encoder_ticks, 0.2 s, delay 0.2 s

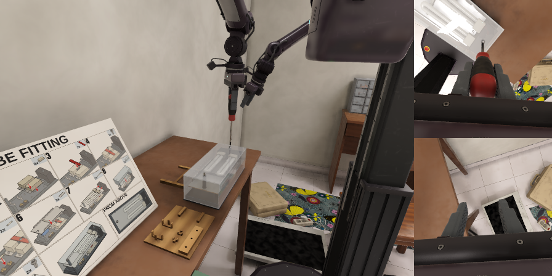R joints 76 105 -114 122 -31 -27 -68, 345 -463 204, 40 -14 -91, -34 -94 0, 46. L joints 95 -13 -108 86 -72 6 33, 358 -135 263, 0 0 -100, 41 -91 0, 29. Torso joints 917. Base. Camera 216 727 454, 25 -90 -35, -96 -27 2
2912,3247,750,3432,1696,1744,1270,46,3125,1905,825,3024,1230,2111,2423,29,917,0,0,2048

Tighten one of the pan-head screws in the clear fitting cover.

2913,3248,750,3433,1694,1744,1270,46,3125,1911,826,3033,1232,2107,2961,20,916,0,0,2048
